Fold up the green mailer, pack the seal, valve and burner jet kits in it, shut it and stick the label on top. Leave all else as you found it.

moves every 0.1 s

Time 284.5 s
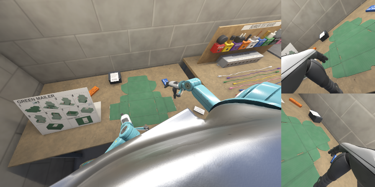C556 R562650357500600500453500588096t515488623i521606624m504606625e601592271 L483652294500600500547500412096t515512623i521394624m504394625e449607214 E472556

hold
R496493501 L497496504500503500500
R490481503 L491489509500507500500
R484467505 L484481516500512500500
R478458507 L479475521500515500500
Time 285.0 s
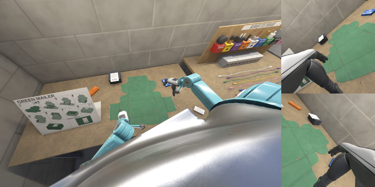C556 R558640359500600500453500588096t515488623i521606624m504606625e601592273 L479647299500600500536500407096t515512623i521394624m504394625e444607217 E472556

R476453508 L477472524500518500500
R475451508 L476471524500518500500
R476453508 L476472524500518500500e466487522
R477456507 L476472524500518500500
R481463505 L476471525500519500500
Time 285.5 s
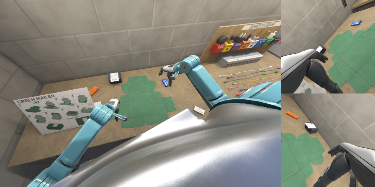C556 R545616363500600500453500588096t515488623i521606624m504606625e599590285 L466632311499600500503500400096t515512623i521394624m504394625e428601227 E472556

R486472504 L476471525500519499500
R492484503 L477471524500518499500
L477471524500518500500
L477471524500518500500
R500500500 L476472524499518500500
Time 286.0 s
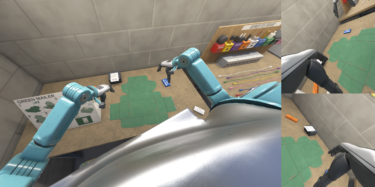C556 R542610364500600500453500588096t515488623i521606624m504606625e597589291 L453617324500600500470500405096t515512623i521394624m504394625e414590239 E472556

L476472524500518500500
L476471524500518500500
L478472523500518499500
L480474521500517499500
L483479517500514500500
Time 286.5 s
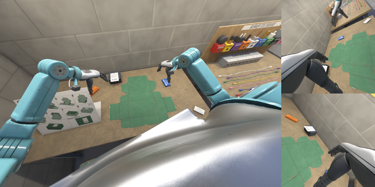C556 R542610364500600500453500588096t515488623i521606624m504606625e597589291 L442602336500600500442500419096t515512623i521394624m504394625e408575251 E472556

L488484513500510500500
L493491508500506500500
L497496503
hold
L500500500
hold
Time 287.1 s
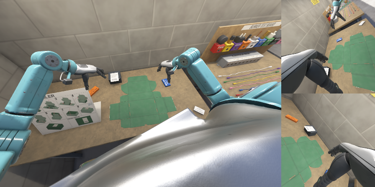C556 R542610364500600500453500588096t515488623i521606624m504606625e597589291 L439599339500600500436500423096t515512623i521394624m504394625e407570255 E472556

B499500498
B495501489
B489502473
B481504457
B476505444
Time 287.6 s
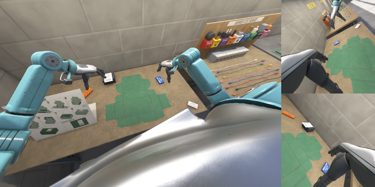C556 R542610363500600500453500588096t515488623i521606624m504606625e595589294 L439599339500600500436500423096t515512623i521394624m504394625e407570254 E472556

B473506437
B472506436
B474506441
B479505450
B485503464
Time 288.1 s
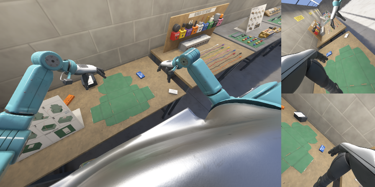C556 R542610364500600500453500588096t515488623i521606624m504606625e595589294 L439599339500600500436500423096t515512623i521394624m504394625e406570255 E472556

B492501481
hold
hold
hold
hold
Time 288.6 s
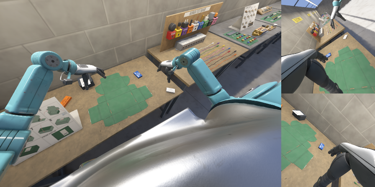C556 R542610364500600500453500588096t515488623i521606624m504606625e597589291 L439599339500600500436500423096t515512623i521394624m504394625e408570255 E472556

hold
hold
hold
hold
R500503500 L500503500
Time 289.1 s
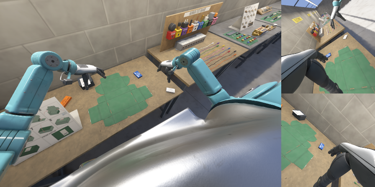C556 R542610364500600500453500588096t515488623i521606624m504606625e597589291 L439599339500600500436500423096t515512623i521394624m504394625e408570255 E472556

R500508500e503506501 L500508500e501509500
R500514500e504511502 L500514500e501517501
R500519500e504516502 L500519500e500522501
R500522500e503518501 L500522501e500523501
R500527500e503520499 L500527500e500526500
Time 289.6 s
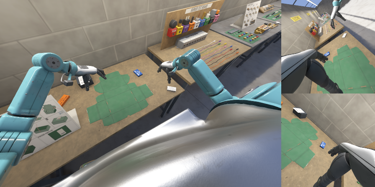C556 R543611362500600500453500588096t515488623i521606624m504606625e599587290 L440600338500600500436500423096t515512623i521394624m504394625e408570254 E472556

R500526500e502520500 L500526500e500526500
R500523500e502520501 L500523500e499524501
R500520500e502520502 L500520500e498523502
R500521500e502520502 L500521500e498524502
R500522500e501520502 L500522500e498524502
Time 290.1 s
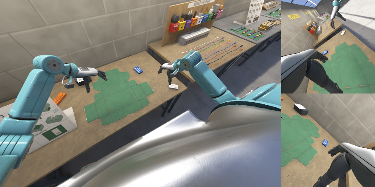C556 R544612360500600500453500588096t515488623i521606624m504606625e601586288 L441601336500600500436500423096t515512623i521394624m504394625e409572253 E472556

R500522500e501520501 L500523500e498524502
R500521500e501520501 L500521500e498524502
R500522500e501520502 L500521500e498524502
R500523500e502520502 L500522500e498525502
R500523500e502520502 L499523500e498525502
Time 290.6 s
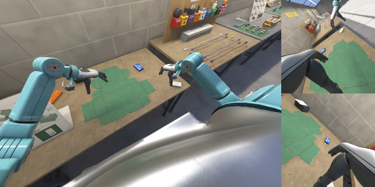C556 R545612358500600500453500588096t515488623i521606624m504606625e603586286 L442601333500600500436500423096t515512623i521394624m504394625e409575251 E472556

R500522500e501520502 L500523500e498525502
R500522500e501520501 L500522500e497524502
R500521500499500500500e501520502 L500522500e497524502
R500520500e501519502 L500521500e497524503
R500521500e502519501 L500521500e497524503
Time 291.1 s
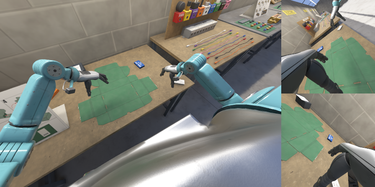C556 R547612355500600499453501588096t515488623i521606624m504606625e606584283 L444601330500600500436500423096t515512623i521394624m504394625e409575248 E472556

R500521500e502519500 L500520500e497524503
R500521500e502519500 L500520500e496523503
R500520500e502518501 L500520500e496523503
R500518500e503518501 L500519500e496523503
R500515500501500500500e503517502 L500515500e496522504
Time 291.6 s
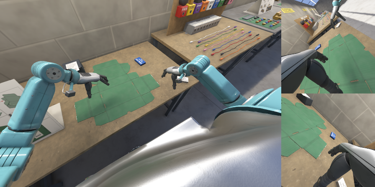C556 R549611351500600499453501588096t515488623i521606624m504606625e609582280 L446600326500600500436500423096t515512623i521394624m504394625e409576246 E472556

R500511500e503513502 L500510500e496517504
R500505500e502506502 Le497509502
hold
hold
hold
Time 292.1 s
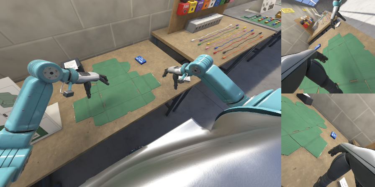C556 R550609349500600500453500588096t515488623i521606624m504606625e611582280 L447598325500600500436500423096t515512623i521394624m504394625e409577246 E472556

R500501500
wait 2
Ri499500500m500491500
Ri497500500m500470494
Ri495500500m501448474
Ri495500500m502450454
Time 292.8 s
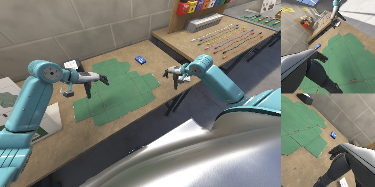C556 R550609349500600500453500588086t515488623i518605624m505573617e611582279 L447598325500600500436500423096t515512623i521394624m504394625e409577246 E472556

Rm502471458
Rm501491476
hold
Rm500499497
hold
Rm500500499
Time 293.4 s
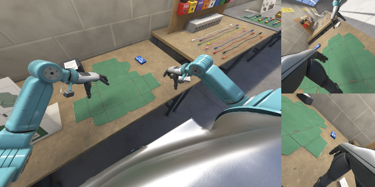C556 R550609349500600500453500588072t515488623i515605624m506544574e611582279 L447598325500600500436500423096t515512623i521394624m504394625e409577246 E472556

hold
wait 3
R493502493501496501500t500501500i500496501 L504507509
R484503486503491502500t500506502i500488502 L507514519
R477504480504487503500t500511501i500484498 L510520527
R472505476504484504500t500514500i500486494 L511522529
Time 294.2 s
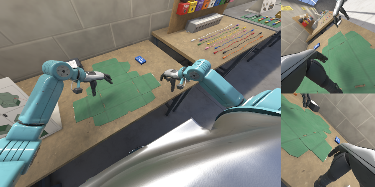C556 R543611343497600504441495581056t515496625i515590624m506544574e611583277 L450604333500600499436500423096t515512623i521394624m504394625e413577250 E472556

R470506474504483504500t500511498i500489488 L509518525
R470506474505483504500t500509493i501490485 L507513518
R471505475504483505500t500511486i500496492 L504507510
R474505477503485505500t500511486i500498496
R480504483502488503500t500507498i500495497m500500499
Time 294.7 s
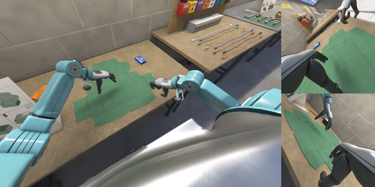C556 R527613331488599509421485560032t516515611i516579609m506544574e611585272 L452609340500600500436500423096t515512623i521394624m504394625e419575255 E472556

R486503488502492502500t499498501i500499498m500500501
R493501494501496501500t500499499i500500501m500500501
Rt500507494i501496499m500500498
R500500500t500500496i500500499m500500499
Rt500500499i500500498
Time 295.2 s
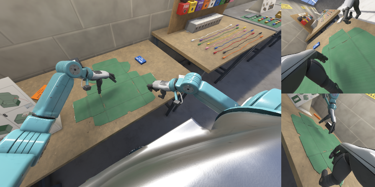C556 R525614328486599510418483555028t516517609i516575607m506544573e610585272 L452609339500600500436500423096t515512623i521394624m504394625e419576255 E472556

Rt500498498i499503500m500500501
R499506501 L500506501500501500500
R497517502 L500517501500502500500
R495524502 L500526502500502500500
R495524502 L500528502500502500500
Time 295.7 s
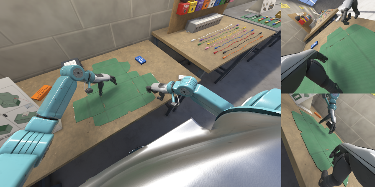C556 R524620329486599509418483555030t516516607i516577607m506544574e609587271 L452615340500600500434500425096t515512623i521394624m504394625e420577255 E472556

R497517501 L500526501500502500500
R498508500 L501522501
L501517500
L501516497
L500517496
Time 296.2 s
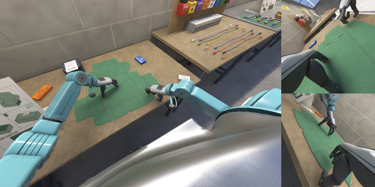C556 R522624329486599510418483555030t516516607i516577607m506544574e607588271 L453623341501600503433503426096t515513623i521394624m504396624e422579254 E472556

Lm500497501
hold
Lm501496502
Lm501495502
Lt501498501
Lm500494501
R500501503 Lt502498501
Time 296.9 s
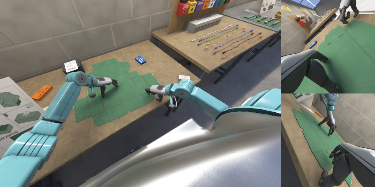C556 R523624329486599510418483555030t516516607i516577607m506544574e607588271 L453623341502600504433504426096t515513623i521394624m504396625e422580254 E472556

R500501504 Lm500493501
hold
Lm501492500
hold
Lm500492500
Lm500491500
R499505502 L501517497m500491499
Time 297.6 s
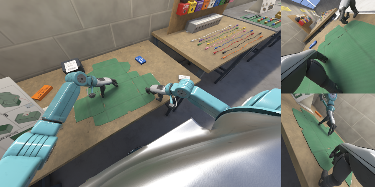C556 R523624330486599510418483555030t516516607i516577607m506544574e607588271 L452623341502600504433504426096t515512623i521394624m504395626e422580254 E472556

R498508502
R498508503 L501518497
R498505503
R497503503
R496503504 Lt503498501m500499501
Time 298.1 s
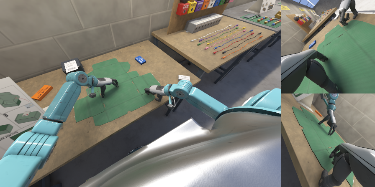C556 R522626331486599510418483555030t516516607i516577607m506544574e606589271 L453623341501600503433503426096t514513623i521394624m504387624e422580254 E472556

R494502505 Lm500501502
R493502505 Lt504497501m500504502
R495499504t501500500 Lm500505502
R496497503500500501500 Lm500507502
R496493502 Lt504495502m500508502
